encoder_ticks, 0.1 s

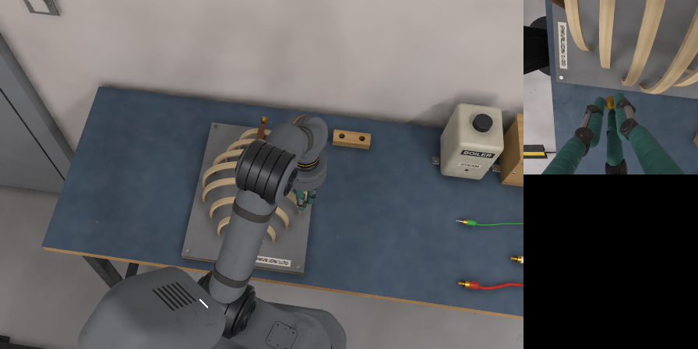R joints -71 89 33 104 -19 52 13, 452 19 150, -4 -5 -100, 65 75 -6, 17. Torso joints 850. Base. Camera -141 31 1400, 46 7 -88, 15 -99 0
1241,3059,2424,3230,1836,2639,2195,17,850,0,0,2048

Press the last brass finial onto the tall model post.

1177,3078,2354,3306,1849,2638,2203,0,850,0,0,2048
